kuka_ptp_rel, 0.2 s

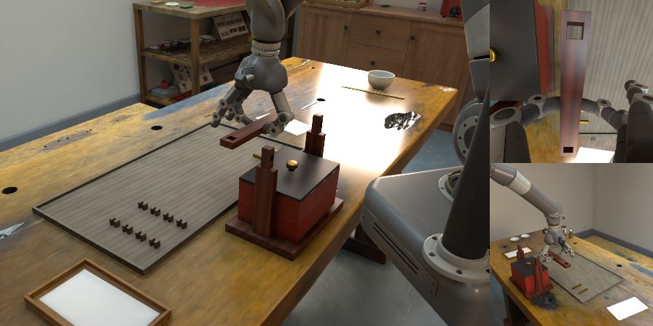R joints -4 21 29 112 -26 56 -15, 490 244 156, 1 5 -100, 78 62 4, 27, tips 0 -27 157, 30 100 174, 0 23 159, -30 101 174. Torso joints 672. Base. Camera -400 562 567, 84 -27 -47, -29 -96 4

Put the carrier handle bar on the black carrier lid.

PTP_REL {A1 0.93, A2 -5.36, A3 1.78, A4 3.60, A5 2.99, A6 1.63, A7 -1.37}
GRIP(12.2)
